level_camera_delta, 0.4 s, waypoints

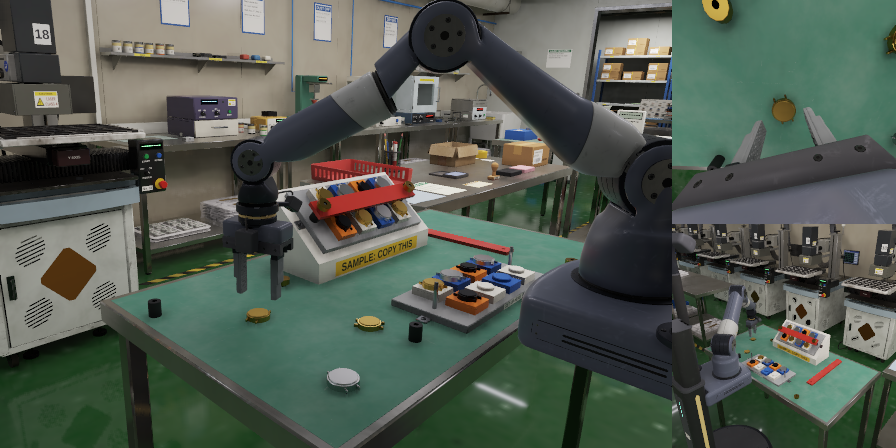R -124 349 833, 0 100 -1, 92 0 -39, 57. Base. Camera 404, 1 27 96, 100 -3 0

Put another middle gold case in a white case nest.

R500542500500501500500 B500500500
